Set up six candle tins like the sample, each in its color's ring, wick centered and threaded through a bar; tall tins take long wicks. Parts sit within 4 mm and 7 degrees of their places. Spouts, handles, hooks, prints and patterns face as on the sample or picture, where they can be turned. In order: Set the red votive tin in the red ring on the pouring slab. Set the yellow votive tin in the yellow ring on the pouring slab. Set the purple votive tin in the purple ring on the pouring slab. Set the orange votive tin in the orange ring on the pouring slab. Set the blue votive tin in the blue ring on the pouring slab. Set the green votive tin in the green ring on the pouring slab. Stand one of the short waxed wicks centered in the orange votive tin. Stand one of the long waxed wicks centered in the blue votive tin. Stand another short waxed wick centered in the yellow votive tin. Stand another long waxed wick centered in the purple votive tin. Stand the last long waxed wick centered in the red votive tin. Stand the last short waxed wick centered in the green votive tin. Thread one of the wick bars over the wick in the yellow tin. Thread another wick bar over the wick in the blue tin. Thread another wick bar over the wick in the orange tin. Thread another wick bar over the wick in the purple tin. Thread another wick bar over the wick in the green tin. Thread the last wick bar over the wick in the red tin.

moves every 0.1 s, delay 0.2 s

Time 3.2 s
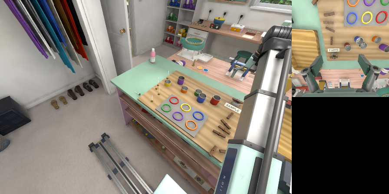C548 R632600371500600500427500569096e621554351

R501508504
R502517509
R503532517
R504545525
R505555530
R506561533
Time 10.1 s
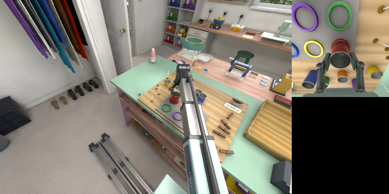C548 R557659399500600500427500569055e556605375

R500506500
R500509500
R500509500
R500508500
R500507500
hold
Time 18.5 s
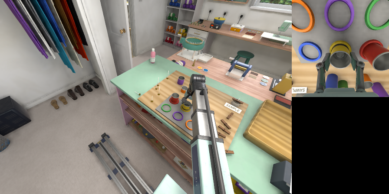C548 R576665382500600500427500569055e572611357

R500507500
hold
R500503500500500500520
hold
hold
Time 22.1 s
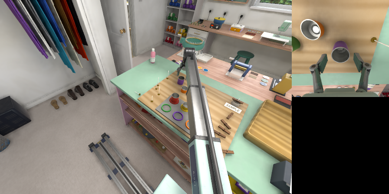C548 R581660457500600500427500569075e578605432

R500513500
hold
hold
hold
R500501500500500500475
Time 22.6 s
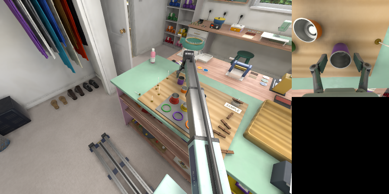C548 R581665457500600500427500569075e578610432

hold
hold
hold
hold
R500500500
R500500500500500500494
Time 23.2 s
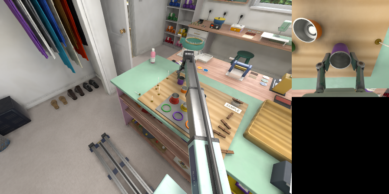C548 R581665457500600500427500569055e578610432

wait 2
R500490499
R499479495
R496466483
R492458468
R487460452
R484465440
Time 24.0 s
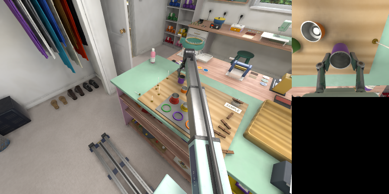C548 R581659454500600500427500569055e578606431

R483472432
R482478428
R482483427
R481487426
R481490426
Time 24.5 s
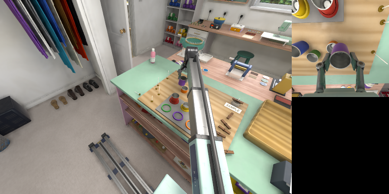C548 R575647430500600500427500569055e572594409

R481492425
R481495424
R482497425
R481500425
R481504425
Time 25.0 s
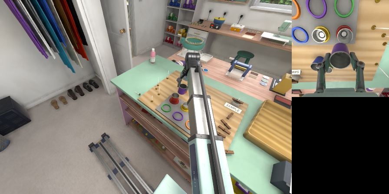C548 R568643401500600500427500569055e566591380

R481511426
R482518429
R485528439
R489536452
R493536470
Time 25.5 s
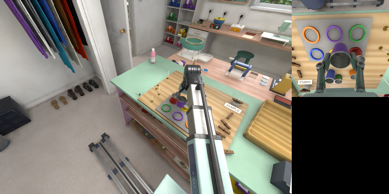C548 R560646373500600500427500569055e559594351

R496531484
R498520494
R499511498
hold
hold
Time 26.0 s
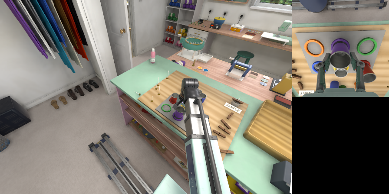C548 R558658363500600500427500569055e556605338

hold
R500503500
R500506500
R500509500
R500510500
R500509500
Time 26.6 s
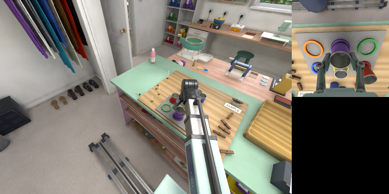C548 R558659363500600500427500569055e556606338

R500507500
hold
R500503500500500500520
hold
hold
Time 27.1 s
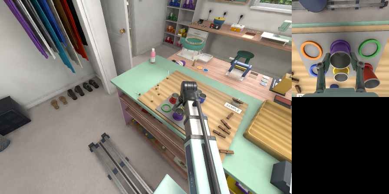C548 R558663363500600500427500569055e556609338

hold
hold
hold
R500491500
R500481502
R504470510
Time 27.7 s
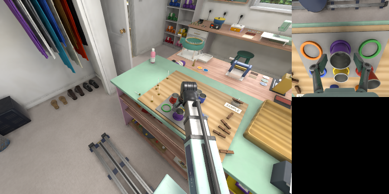C548 R558663363500600500427500569075e556610338

R509465522
R516472539
R521483554
R525494563
R527500568
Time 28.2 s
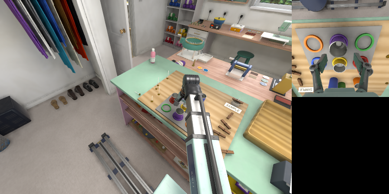C548 R560653368500600500427500569075e558601344

R527503569
R527505569
R527507569
R528509569
R527511569
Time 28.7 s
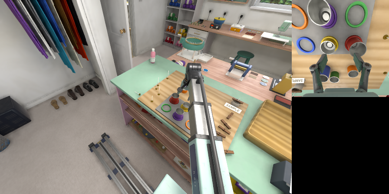C548 R570652394500600500427500569075e567600370

R527513568
R525517562
R521520553
R514523536
R508522521
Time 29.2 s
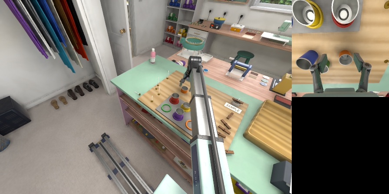C548 R580657420500600499427500569075e576603396

R503515509
R501509503
hold
R500501500
hold
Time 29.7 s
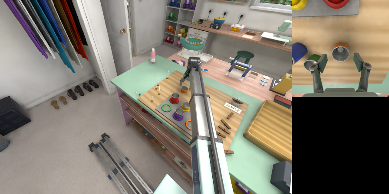C548 R584664430500600500427500569075e580609405

hold
R500505500
R500510500
R500516500
R500518500
R500516500
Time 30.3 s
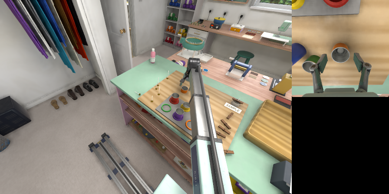C548 R584666430500600500427500569075e580610405

R500513500
hold
R500504500
hold
R500501500500500500475
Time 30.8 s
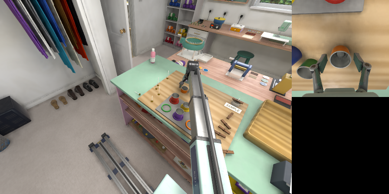C548 R584671430500600500427500569075e580615405

R500500500
hold
hold
hold
hold
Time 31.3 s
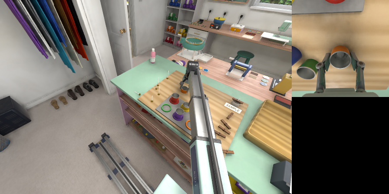C548 R584671430500600500427500569055e580616405

R500500500500500500494
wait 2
R500490500
R500480498
R499468485
R497463470
R496465452
R495471439
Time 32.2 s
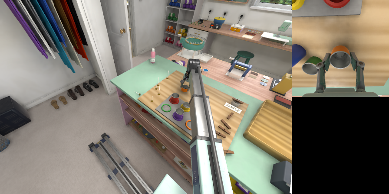C548 R584665428500600500427500569055e580612404

R494480430
R494485426
R493490425
R493492425
R493495425
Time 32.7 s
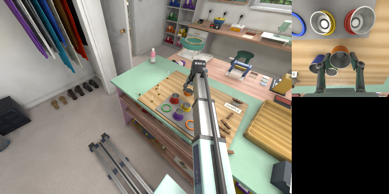C548 R582656403500600500427500569055e578602382

R493497424
R494499425
R493500425
R493504425
R493509426
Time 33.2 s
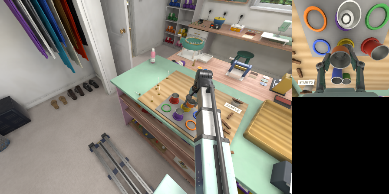C548 R579654374500600500427500569055e575601353

R494518434
R496524445
R497527463
R498525479
R499517491
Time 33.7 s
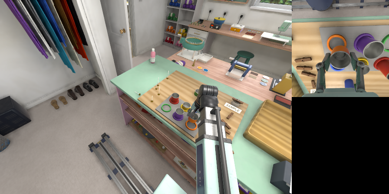C548 R577659348500600500427500569055e572606326

R500510497
hold
R500501500
hold
hold
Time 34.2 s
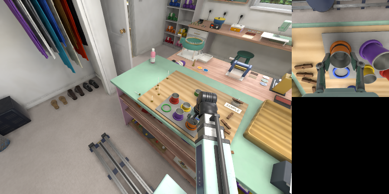C548 R577665345500600500427500569055e571611321

R500503500
R500506500
R500509500
R500509500
R500509500
R500507500
hold
